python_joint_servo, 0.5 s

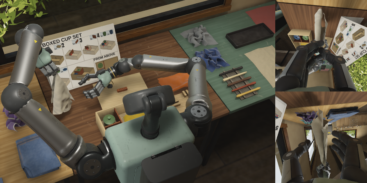R joints 82 36 -93 95 -18 29 -19, 560 94 176, -4 95 -30, -100 -4 1, 60, tips 0 -40 145, 23 38 147, 0 38 147, -23 38 146. L joints 145 33 -132 81 -75 60 -46, 562 231 367, -1 -35 -94, 100 0 -1, 0, tips 0 2 144, 23 -1 145, 0 -11 149, -23 -1 145. Torso joints 614. Base. Camera -525 382 1554, 55 -30 -78, -42 -91 5
right.servo_j([1.423, 0.628, -1.628, 1.655, -0.306, 0.510, -0.336])
right.gripper.move(0.060)
right.move_thumb(0.000, -0.040, 0.145)
right.move_index(0.023, 0.038, 0.147)
right.move_middle(0.000, 0.038, 0.147)
right.move_ring(-0.023, 0.038, 0.146)
left.servo_j([2.527, 0.576, -2.309, 1.407, -1.314, 1.046, -0.805])
left.gripper.move(0.000)
left.move_thumb(0.000, 0.002, 0.144)
left.move_index(0.023, -0.001, 0.145)
left.move_middle(0.000, -0.011, 0.149)
left.move_ring(-0.023, -0.001, 0.145)
torso.move(0.614)
base.move(0.000, 0.000, 0.000)

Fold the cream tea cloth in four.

right.servo_j([1.424, 0.631, -1.628, 1.655, -0.307, 0.514, -0.338])
right.move_thumb(0.000, -0.039, 0.145)
right.move_middle(0.000, 0.038, 0.146)
left.move_thumb(0.000, -0.003, 0.141)
left.move_index(0.023, -0.002, 0.145)
left.move_middle(0.000, -0.002, 0.145)
